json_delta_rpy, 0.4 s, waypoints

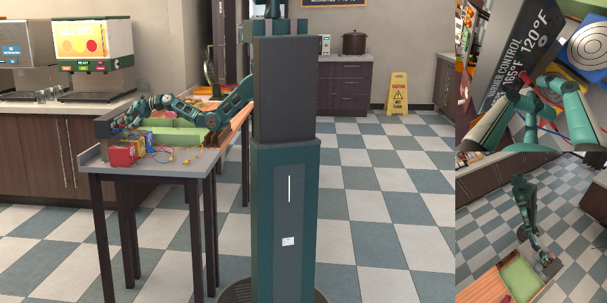R 514 558 157, 26 67 -70, -26 -65 -72, 29, tips 0 30 107, 17 10 152, -17 10 152. Base. Camera -1538 507 645, 93 -20 -30, -21 -98 -2

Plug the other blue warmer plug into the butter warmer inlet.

{"arm": {"position": {"x": -14.2, "y": -46.3, "z": 26.3}, "rotation": {"roll": 0.5, "pitch": 0.0, "yaw": 1.7}, "thumb": {"thumb_x": 0.0, "thumb_y": 0.5, "thumb_z": -0.2}, "index": {"index_x": -0.7, "index_y": -0.7, "index_z": -0.7}, "middle": {"middle_x": 0.4, "middle_y": -0.3, "middle_z": -0.4}}}
